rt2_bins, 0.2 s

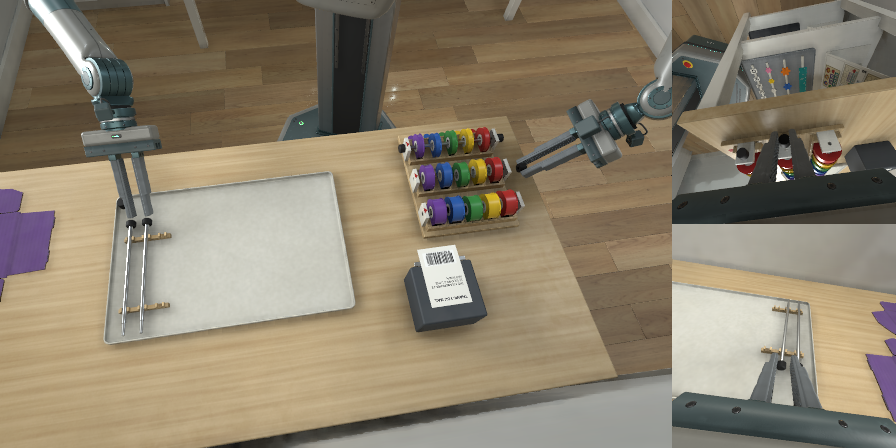R 699 -245 51, 69 33 -64, 43 -90 0, 22. L 341 516 41, 28 -61 -74, 91 41 0, 19. Base. Camera 948 240 786, -42 -11 -90, -29 96 2

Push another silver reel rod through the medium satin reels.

0 128 129 128 128 128 128 211 128 128 128 128 128 128 255 128 128 128
